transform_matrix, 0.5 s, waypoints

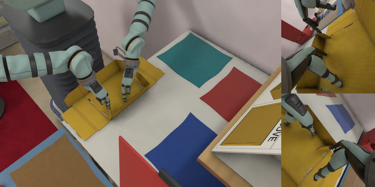R 454 -110 74, -31 -4 -95, 94 12 -32, 61, tips 13 -11 103, 12 90 103, 5 37 62. L 469 24 10, 0 0 -100, -57 82 0, 62, tips 13 11 103, 13 -90 103, 5 -37 63. Base. Camera 916 -333 780, -42 41 -81, 71 71 -1
right matrix: -0.123 0.941 -0.315 0.454 0.992 0.117 -0.037 -0.110 0.002 -0.317 -0.948 0.074; gripper: 0.061; thumb: 0.013 -0.011 0.103; index: 0.012 0.090 0.103; middle: 0.005 0.037 0.062
left matrix: -0.818 -0.575 -0.001 0.469 -0.575 0.818 -0.001 0.024 0.001 0.000 -1.000 0.010; gripper: 0.062; thumb: 0.013 0.011 0.103; index: 0.013 -0.090 0.103; middle: 0.005 -0.037 0.063
base: 0.000 0.000 0.000

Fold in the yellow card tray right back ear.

right matrix: -0.125 0.941 -0.314 0.472 0.992 0.120 -0.037 -0.086 0.003 -0.316 -0.949 0.066; thumb: 0.012 -0.011 0.103; index: 0.014 0.090 0.104
left matrix: -0.819 -0.573 -0.004 0.468 -0.573 0.819 0.000 0.025 0.003 0.002 -1.000 0.004; gripper: 0.046; thumb: 0.015 0.005 0.104; index: 0.014 -0.078 0.106
